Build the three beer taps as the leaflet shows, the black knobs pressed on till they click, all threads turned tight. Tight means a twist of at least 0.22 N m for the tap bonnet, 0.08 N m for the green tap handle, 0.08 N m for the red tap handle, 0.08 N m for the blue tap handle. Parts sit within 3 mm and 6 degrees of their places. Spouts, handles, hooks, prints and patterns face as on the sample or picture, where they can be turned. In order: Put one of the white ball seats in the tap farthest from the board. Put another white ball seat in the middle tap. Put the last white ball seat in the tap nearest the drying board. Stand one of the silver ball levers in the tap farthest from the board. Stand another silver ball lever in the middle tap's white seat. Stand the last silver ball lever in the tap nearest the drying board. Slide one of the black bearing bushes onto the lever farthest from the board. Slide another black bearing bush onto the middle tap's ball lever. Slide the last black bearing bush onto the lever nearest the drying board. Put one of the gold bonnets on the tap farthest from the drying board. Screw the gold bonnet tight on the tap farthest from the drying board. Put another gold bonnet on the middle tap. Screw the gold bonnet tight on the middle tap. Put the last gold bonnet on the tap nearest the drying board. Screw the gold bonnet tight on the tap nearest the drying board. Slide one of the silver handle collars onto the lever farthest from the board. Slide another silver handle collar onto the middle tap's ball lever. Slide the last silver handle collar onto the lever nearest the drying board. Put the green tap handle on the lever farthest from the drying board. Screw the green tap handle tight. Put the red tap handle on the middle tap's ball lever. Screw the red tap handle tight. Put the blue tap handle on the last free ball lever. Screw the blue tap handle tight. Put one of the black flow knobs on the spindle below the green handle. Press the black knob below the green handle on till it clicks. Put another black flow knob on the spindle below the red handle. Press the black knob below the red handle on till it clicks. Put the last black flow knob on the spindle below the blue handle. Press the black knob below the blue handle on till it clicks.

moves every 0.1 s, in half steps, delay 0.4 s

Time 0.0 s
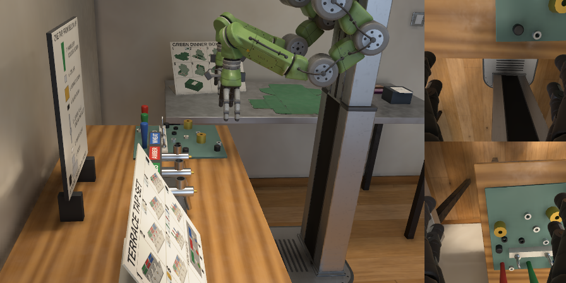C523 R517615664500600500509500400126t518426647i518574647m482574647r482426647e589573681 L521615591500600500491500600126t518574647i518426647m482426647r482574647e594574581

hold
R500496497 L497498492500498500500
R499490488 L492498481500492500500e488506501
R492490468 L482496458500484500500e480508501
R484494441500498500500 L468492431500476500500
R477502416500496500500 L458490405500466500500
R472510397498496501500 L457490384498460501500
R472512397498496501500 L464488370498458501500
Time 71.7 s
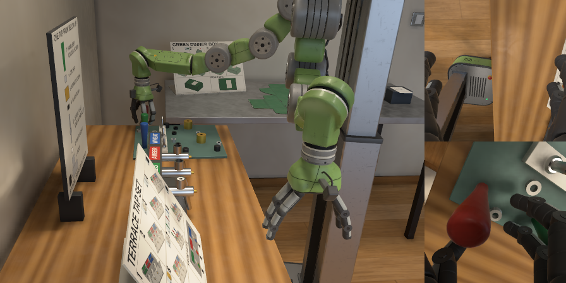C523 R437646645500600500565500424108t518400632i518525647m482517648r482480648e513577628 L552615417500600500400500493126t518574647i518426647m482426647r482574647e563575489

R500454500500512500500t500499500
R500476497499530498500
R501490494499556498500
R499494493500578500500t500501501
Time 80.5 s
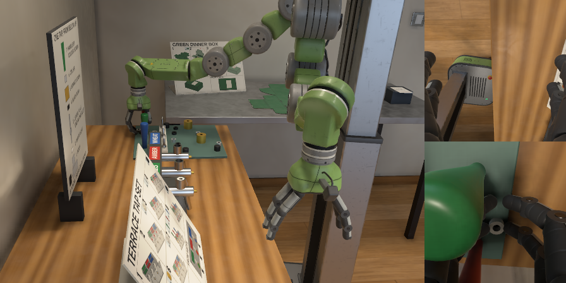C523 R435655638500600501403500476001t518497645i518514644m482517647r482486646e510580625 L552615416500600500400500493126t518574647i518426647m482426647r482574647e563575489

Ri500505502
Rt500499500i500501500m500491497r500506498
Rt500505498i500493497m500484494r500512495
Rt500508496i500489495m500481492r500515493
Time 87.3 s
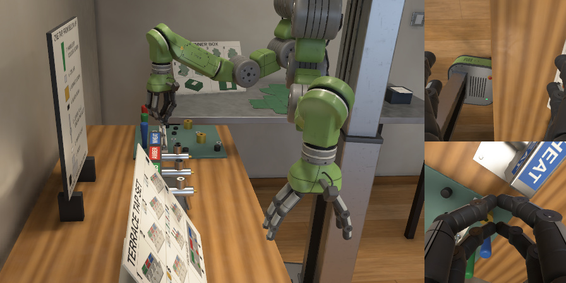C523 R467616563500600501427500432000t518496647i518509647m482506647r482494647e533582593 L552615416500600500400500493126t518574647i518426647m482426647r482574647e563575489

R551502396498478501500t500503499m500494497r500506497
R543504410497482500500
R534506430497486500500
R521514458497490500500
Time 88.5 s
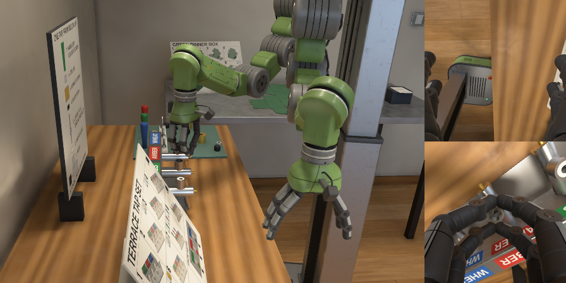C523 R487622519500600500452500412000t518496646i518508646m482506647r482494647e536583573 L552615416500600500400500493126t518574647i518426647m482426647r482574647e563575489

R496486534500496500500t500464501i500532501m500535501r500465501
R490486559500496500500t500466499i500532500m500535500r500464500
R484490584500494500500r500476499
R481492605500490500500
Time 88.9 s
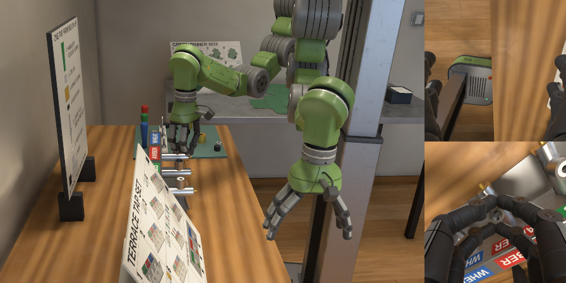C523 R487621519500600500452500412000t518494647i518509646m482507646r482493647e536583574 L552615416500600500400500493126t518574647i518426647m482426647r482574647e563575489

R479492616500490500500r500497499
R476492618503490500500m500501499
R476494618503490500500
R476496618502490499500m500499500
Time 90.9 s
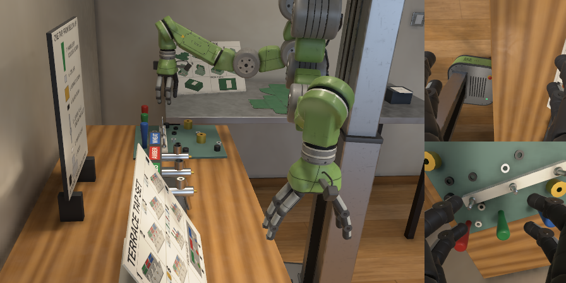C523 R464617630500600500483500402070t518457646i518543647m482543647r482457647e536578620 L552615417500600500400500493126t518574647i518426647m482426647r482574647e563575489

R497494502500508500500t500501500i500499500m500499500r500501500
R489490506500520500500t500507500i500493500m500493500r500507500e487486503
R473500511500546500500t500512500i500488500m500488500r500512500e475486507
R460514517500570500500t500512500i500488500m500488500r500512500e462494507
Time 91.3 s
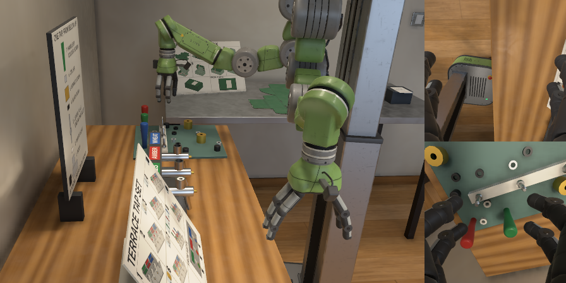C523 R463616631500600500483500401070t518457646i518543647m482543647r482457647e536578620 L552615416500600500400500493126t518574647i518426647m482426647r482574647e563575489

R449522520500582500500t500512500i500488500m500488500r500512500
R445526521501586502500t500511500i500488500m500488500r500512500
R446534522501588502500t500506499i500491498m500491498r500509498
R448544521500588503500t500521493i500469488m500469488r500531488
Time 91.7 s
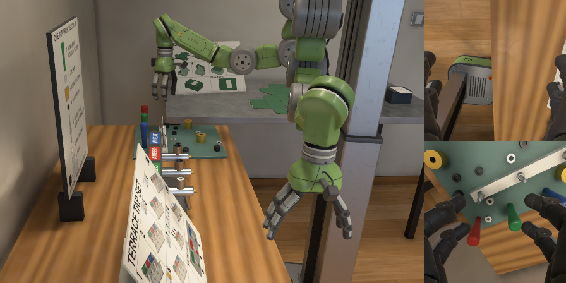C523 R458617633500600500452500412051t518467646i518534647m482534647r482466647e530576621 L552615416500600500400500493126t518574647i518426647m482426647r482574647e563575489

R449562520500586503500t500502500i500497500m500497500r500502500
R454580519500580503500t500513496i500482494m500482494r500518494
R467588513501556504500t500491504i500512506m500513506r500487506
R482584509501532504500i500509503r500491503
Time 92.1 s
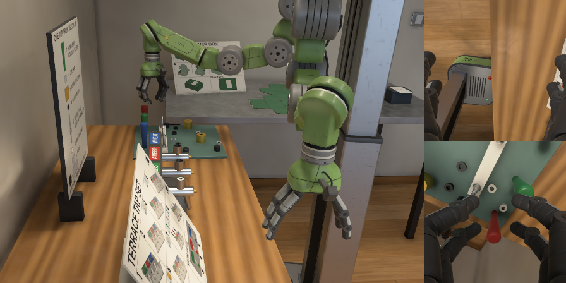C523 R447624637501600500412501453030t518477646i518523646m482523646r482477646e519579624 L552615416500600500400500493126t518574647i518426647m482426647r482574647e563575489

R495562504500514503500t500491503
R501536502
R503518500m500502500
R503506500501500502500
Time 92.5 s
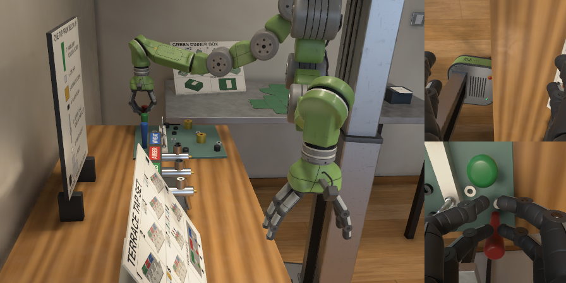C523 R437643640501600500400501503018t518482646i518516645m482516645r482484645e513581626 L552615417500600500400500493126t518574647i518426647m482426647r482574647e563575489

hold
hold
R501512502
R503526500
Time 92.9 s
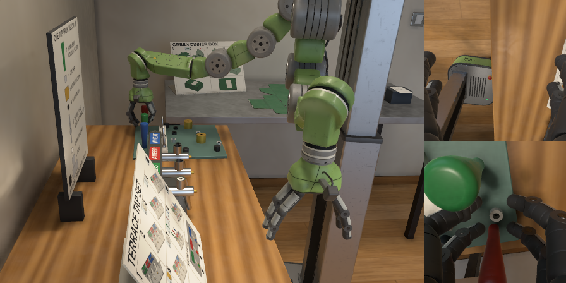C523 R437648640500600500400500505026t518478646i518521646m482522647r482479646e513582626 L552615416500600500400500493126t518574647i518426647m482426647r482574647e563575489

R503532500
R501528502
R501516502
hold
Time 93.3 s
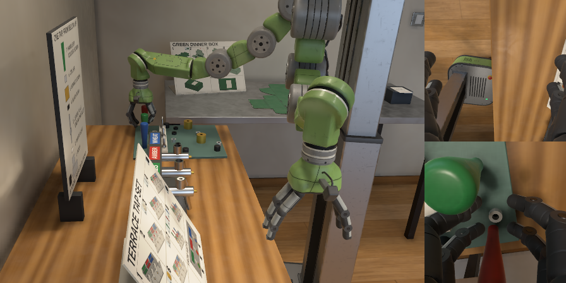C523 R437652640500600500400500505027t518478646i518521646m482522647r482479646e513582626 L552615416500600500400500493126t518574647i518426647m482426647r482574647e563575489

hold
Rt500502500i500498500m500498500r500502500
Rt500505500i500496500m500495500r500504500
hold
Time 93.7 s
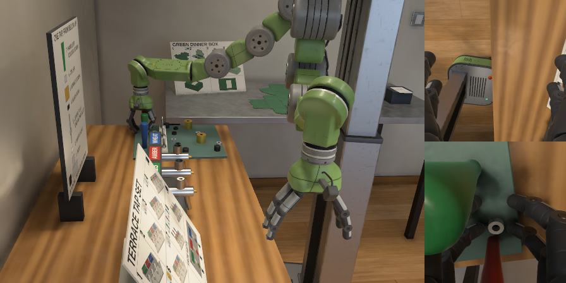C523 R437656640500600500400500505027t518478646i518521646m482521646r482479646e512582626 L552615416500600500400500493126t518574647i518426647m482426647r482574647e563575489

Rt500505500i500496500m500495500r500504500
Rt500505500i500496500m500495500r500504500
Ri500496500m500495500r500504500
Rt500505500i500496500m500499499r500499500
Rt500505500i500496500m500499499r500499500
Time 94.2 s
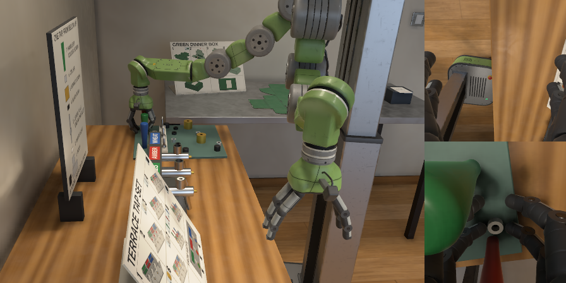C523 R437656640500600500400500505019t518483646i518518646m482519647r482482646e512582626 L552615416500600500400500493126t518574647i518426647m482426647r482574647e563575489

Ri500496500
Rt500505500i500496500
Rt500504500i500496500
Rt500504500i500496500m500499500
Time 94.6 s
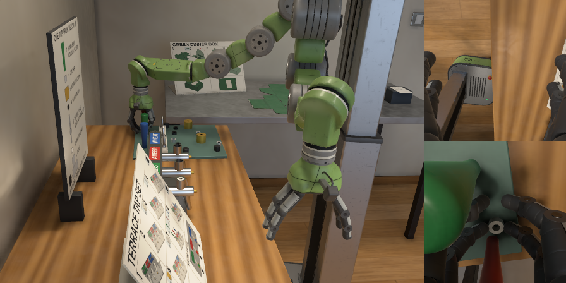C523 R437655640500600500400500504009t518488646i518514646m482518647r482483647e512582626 L552615416500600500400500493126t518574647i518426647m482426647r482574647e563575489

Ri500495500
Ri500495500
Rt500504498i500495497m500494498r500506498
R503500500t500508496i500489494m500488496r500512496
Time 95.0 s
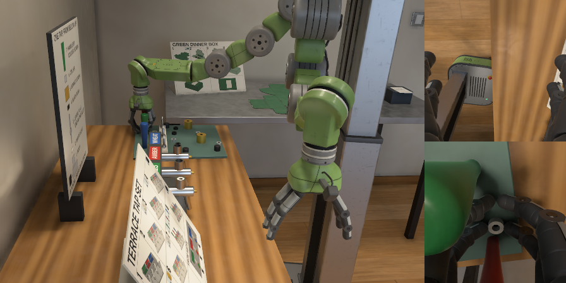C523 R437656640500600500400500505000t518494647i518509647m482518647r482483647e512582626 L552615416500600500400500493126t518574647i518426647m482426647r482574647e563575489

Rt500511494i500484491m500483493r500517493
R503496500
R501492502t500509496i500487494m500486495r500514495
R501480502t500510495i500485493m500485494r500515494
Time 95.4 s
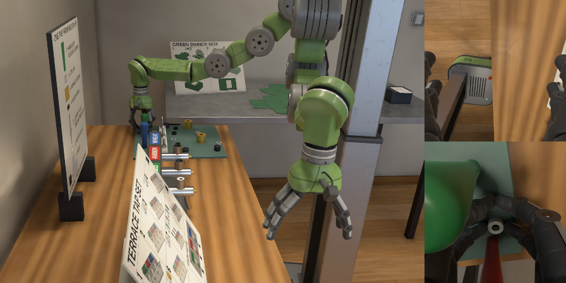C523 R437656640500600500400500505000t518495647i518507647m482517646r482484646e512582626 L552615416500600500400500493126t518574647i518426647m482426647r482574647e563575489

R501470502
R503468500
R503470500
R503482500
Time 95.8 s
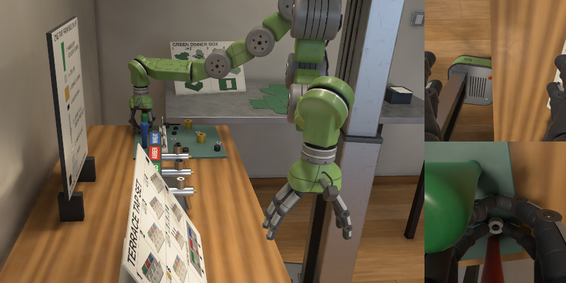C523 R437654640500600500400500504000t518496646i518507646m482515646r482485646e512582626 L552615416500600500400500493126t518574647i518426647m482426647r482574647e563575489

Rt500504498i500494497m500494498r500506498
Rt500501499i500498499m500497499r500504499
hold
R501496502t500501499
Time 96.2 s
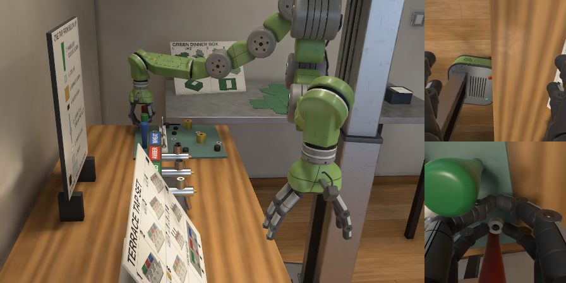C523 R437648640500600500400500505000t518496646i518507646m482515646r482485646e513582626 L552615416500600500400500493126t518574647i518426647m482426647r482574647e563575489

R501484502
R501470502
R503446500
R503424500
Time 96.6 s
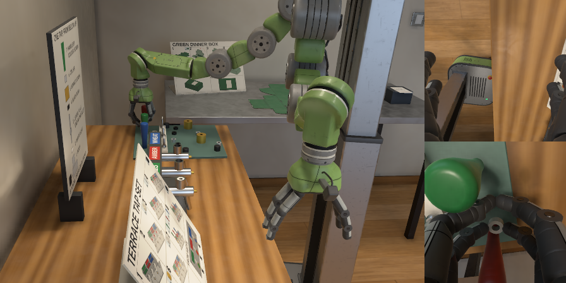C523 R437648640500600500400500505000t518495646i518508646m482516646r482484646e513582626 L552615416500600500400500493126t518574647i518426647m482426647r482574647e563575489

R503418500
R503424500
R503446498
R507470492499498498500
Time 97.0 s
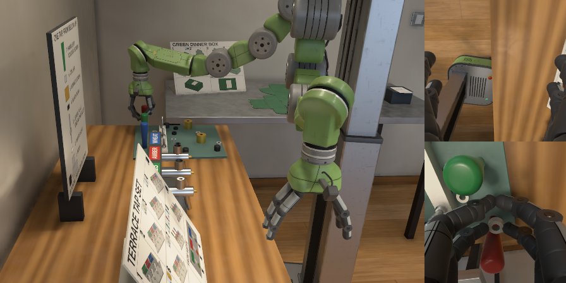C523 R437637640500600500400500504000t518494646i518508646m482516646r482484646e513580626 L552615417500600500400500493126t518574647i518426647m482426647r482574647e563575489

R515482470499492498500
R523486446500484500500
R536488420500478500500
R545486398500474500500
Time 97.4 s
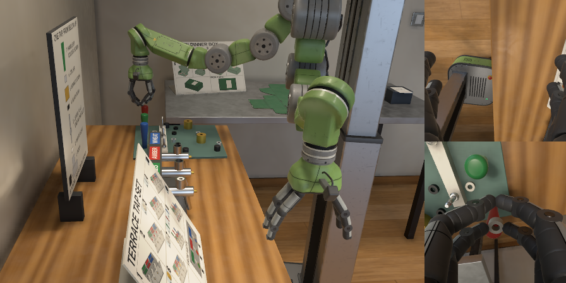C523 R438624638500600500400500503000t518494646i518508646m482516646r482484646e512577625 L552615417500600500400500493126t518574647i518426647m482426647r482574647e563575489

R549488388500470500500
R551490383499468498500t500503499
R551490383499468498500
R549490385499470498500i500497499
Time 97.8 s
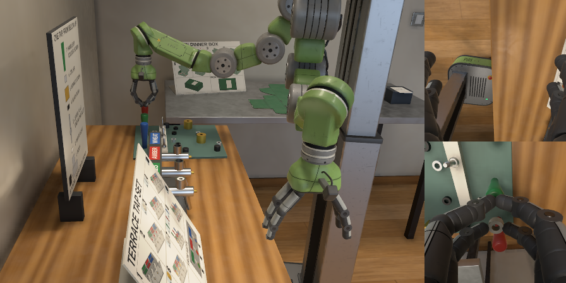C523 R446622619499600500401499486000t518494646i518508646m482516646r482484646e519581617 L552615416500600500400500493126t518574647i518426647m482426647r482574647e563575489

R549490385499470498500
R551492383499468498500
R551492383499468498500t500502499
R552490385499470498500
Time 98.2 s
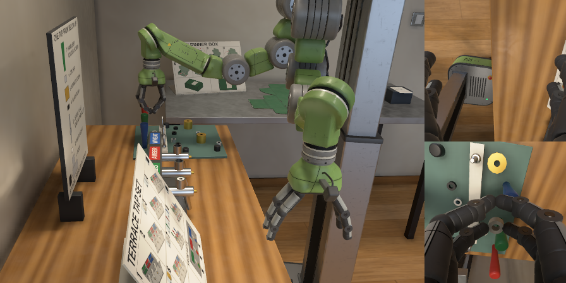C523 R456620593499600500407499463000t518495646i518508646m482516646r482484646e527583607 L552615416500600500400500493126t518574647i518426647m482426647r482574647e563575489

R552492385499470498500
R549492385499468498500
R549494385499468498500
R550496386498470501500
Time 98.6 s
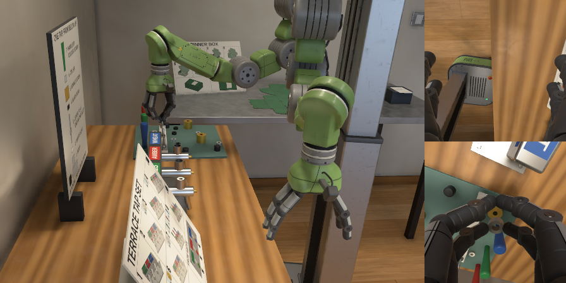C523 R466618570500600501417500444000t518495646i518508646m482516646r482484646e533582598 L552615416500600500400500493126t518574647i518426647m482426647r482574647e563575489

R550498386498470501500
R549502388497470500500t500503499i500496498
R544508401497474500500
R536512420497478500500
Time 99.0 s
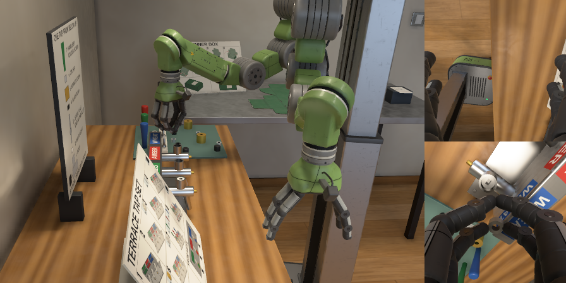C523 R478617541499600501435500424000t518495646i518508646m482516646r482484646e535581586 L552615416500600500400500493126t518574647i518426647m482426647r482574647e563575489

R523516451497486500500i500496499
R511518479498494501500t500502499i500497499
R505512496498498501500
Re507464505
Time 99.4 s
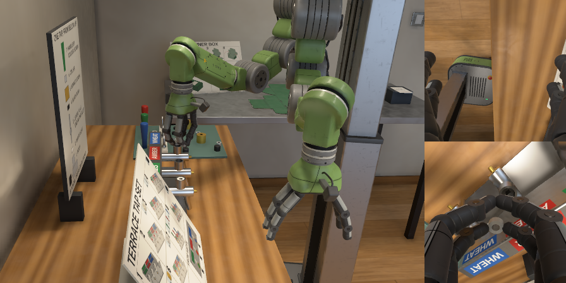C523 R486619521500600501450500413000t518495646i518508646m482516646r482484646e536581575 L552615416500600500400500493126t518574647i518426647m482426647r482574647e563575489

hold
Re505460503
hold
Rt500503499i500496498
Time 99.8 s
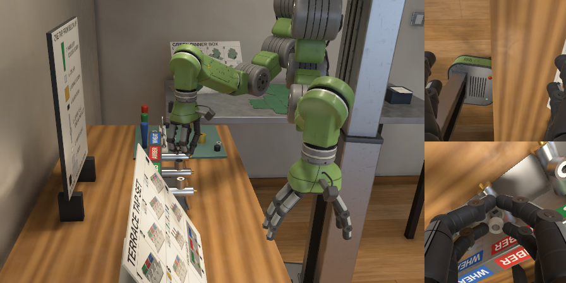C523 R487622519500600500452500412000t518495646i518508646m482516646r482484646e537582574 L552615416500600500400500493126t518574647i518426647m482426647r482574647e563575490

R501500502
R501510502503500498500
R501520502505500496500t500502499
R501524502506500498500
R501520502506500498500
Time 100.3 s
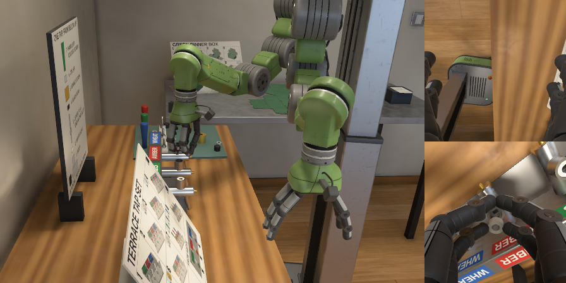C523 R487622519500600500452500412000t518495646i518508646m482516646r482484646e537582574 L552615416500600500400500493126t518574647i518426647m482426647r482574647e563575489

R502512503i500497499
hold
hold
R501498502
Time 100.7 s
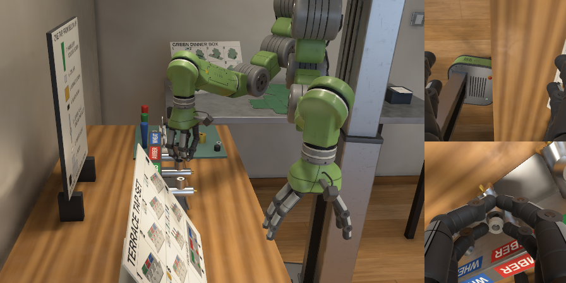C523 R487627519502600505452505413000t518495646i518508646m482516646r482484646e536582572 L552615416500600500400500493126t518574647i518426647m482426647r482574647e563575489

hold
hold
R501500502
R501502502
R502502503i500496499
